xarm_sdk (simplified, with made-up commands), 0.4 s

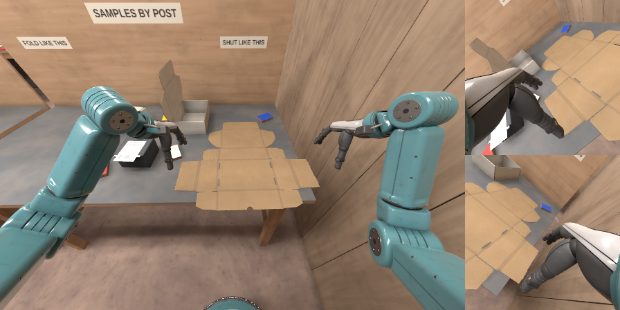R 543 -305 930, -6 13 -99, 99 9 -5, 96, tips 15 -12 123, 21 106 124, 4 106 125. L 542 173 930, -7 -13 -99, -99 9 5, 96, tips 15 12 123, 21 -106 124, 4 -106 125. Base. Head 0 45. Camera 188 -1 1273, 71 0 -71, -1 -100 0
right.set_servo_cartesian([542.5, -304.9, 930.1, -177.1, -8.0, 95.0])
right.set_gripper_position(850)
right.move_thumb(15.0, -12.0, 123.1)
right.move_index(21.2, 105.6, 124.2)
right.move_middle(4.0, 106.3, 125.3)
left.set_servo_cartesian([542.4, 173.0, 930.1, 176.9, -8.0, -94.8])
left.set_gripper_position(850)
left.move_thumb(15.2, 12.0, 123.1)
left.move_index(21.2, -105.7, 124.2)
left.move_middle(4.1, -106.2, 125.3)
base.move(0.0, 0.0, 0.0)
head.move(-0.4, 45.0)

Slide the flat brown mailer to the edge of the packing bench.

right.set_servo_cartesian([556.4, -297.3, 917.1, -176.5, -6.6, 94.4])
left.set_servo_cartesian([555.3, 168.4, 916.1, 176.3, -6.5, -93.7])
head.move(-0.1, 44.9)
